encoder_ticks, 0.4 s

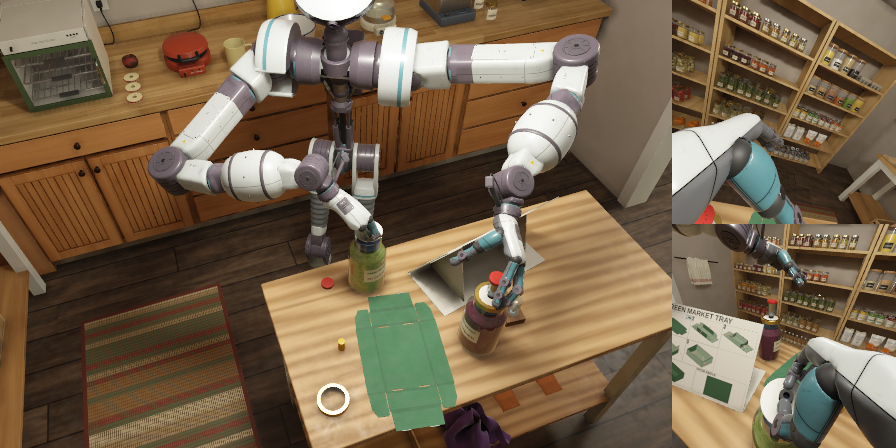R joints 77 31 -76 126 -123 61 -121, 468 166 244, -24 33 -91, 75 66 4, 8, tips 25 37 133, 27 75 135, 9 56 78. L joints -11 105 12 114 44 -25 131, 712 448 395, 56 -59 -58, -72 -69 1, 119, tips 21 14 152, 30 -130 154, 6 -130 154. Torso joints 553. Base. Camera 1492 271 1417, -66 -13 -74, -17 98 -2
2927,2406,1187,3478,651,2738,675,8,25,37,133,27,75,135,9,56,78,1919,3241,2189,3344,2547,1760,3537,119,21,14,152,30,-130,154,6,-130,154,553,0,0,2048

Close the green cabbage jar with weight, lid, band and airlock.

2924,2406,1183,3479,642,2738,676,0,26,44,131,28,69,132,9,56,78,1918,3241,2190,3344,2546,1760,3538,119,21,13,152,30,-130,154,6,-130,154,553,0,0,2048
